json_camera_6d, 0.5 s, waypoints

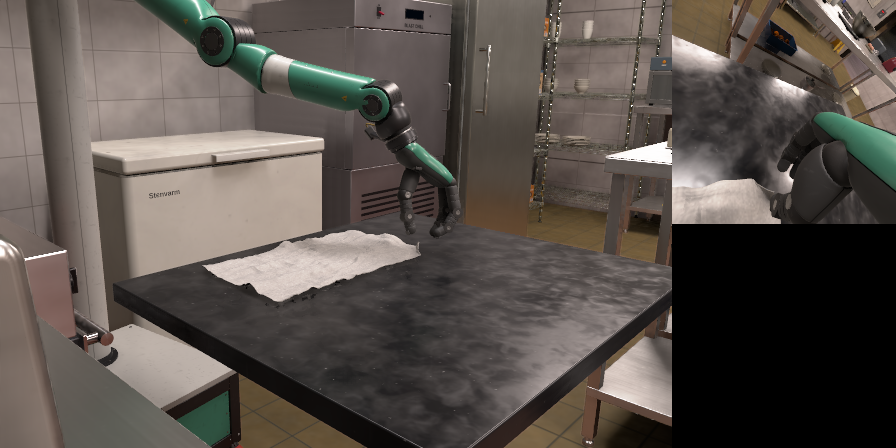R 178 6 1204, -11 99 2, 98 10 18, 32, tips 21 32 153, 30 84 154, 6 84 154. Camera 1116, 0 -97 -25
{"arm": {"position": [0.178, 0.006, 1.204], "rotation": [-0.174, -0.040, 0.984, 0.979, 0.105, 0.177], "gripper": 0.032, "thumb": [0.021, 0.032, 0.153], "index": [0.030, 0.084, 0.154], "middle": [0.006, 0.084, 0.154]}}

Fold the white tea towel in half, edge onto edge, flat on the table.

{"arm": {"position": [0.123, -0.005, 1.268], "rotation": [-0.650, -0.165, 0.741, 0.738, 0.095, 0.668], "gripper": 0.032, "thumb": [0.022, 0.032, 0.154], "index": [0.029, 0.084, 0.154], "middle": [0.006, 0.084, 0.154]}}
